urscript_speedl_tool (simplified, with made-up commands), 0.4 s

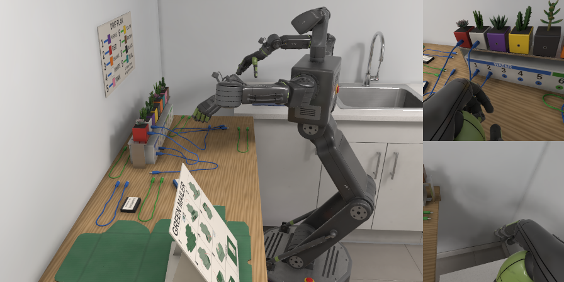R 188 566 2127, -27 91 -33, -78 0 63, 96, tips 15 -12 123, 21 106 124, 4 106 125, -13 107 122, -28 104 102. L -50 648 1656, -27 90 34, 78 0 63, 9, tips 17 -30 106, 17 -65 108, 7 -44 74, -10 -40 66, -21 -39 59. Base. Camera 764, 0 41 91, 100 1 0

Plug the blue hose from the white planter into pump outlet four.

right: speedl(in_tool([0.000, -0.001, -0.001, 0.00, 0.00, 0.00]), a=5)
right: rq_move(0)
right: set_thumb([0.000, 0.000, 0.000])
right: set_index([0.000, 0.000, 0.000])
right: set_middle([0.000, 0.000, 0.000])
right: set_ring([0.000, 0.000, 0.000])
right: set_little([0.000, 0.000, 0.000])
left: speedl(in_tool([0.107, 0.180, 0.101, -0.25, 0.00, 0.53]), a=5)
left: rq_move(230)
left: set_thumb([0.000, 0.000, 0.000])
left: set_index([0.000, 0.000, 0.000])
left: set_middle([0.000, 0.000, 0.000])
left: set_ring([0.000, 0.000, 0.000])
left: set_little([0.000, 0.000, 0.000])
set_base([0.000, 0.000, 0.000])
